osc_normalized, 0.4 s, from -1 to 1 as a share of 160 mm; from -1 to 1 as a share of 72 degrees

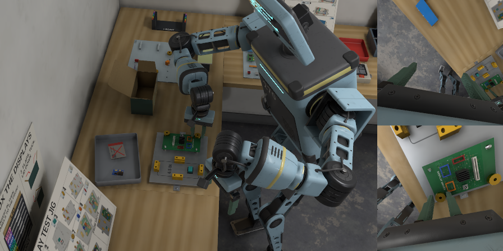R 366 -109 52, 0 0 -100, 83 -55 0, 30. L 512 361 306, 0 0 -100, 17 -98 0, 110. Base. Camera 958 1077 1430, -30 -64 -71, -93 38 5

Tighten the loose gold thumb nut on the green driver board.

[0.000, 0.000, 0.000, -0.001, -0.002, 0.644, 0.45, 0.000, 0.000, 0.000, 0.000, 0.000, 0.000, -1.00, 0.000, 0.000, 0.000]
